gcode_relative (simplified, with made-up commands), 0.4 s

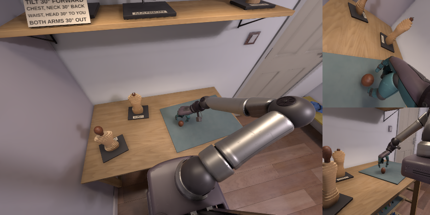R 436 -104 76, 0 0 -100, 44 90 0, 32, tips 15 14 124, 15 79 125, 7 44 74, -10 40 66, -21 39 60. Base. Camera 15 136 806, 61 -13 -78, -21 -98 0

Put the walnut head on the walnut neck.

G91 G1 X-2.4 Y1.4 Z-23.3 A0.0 B0.0 C0.0 S25.0
M100 (thumb) -0.1 6.8 0.0
M100 (index) 0.0 -6.8 0.6
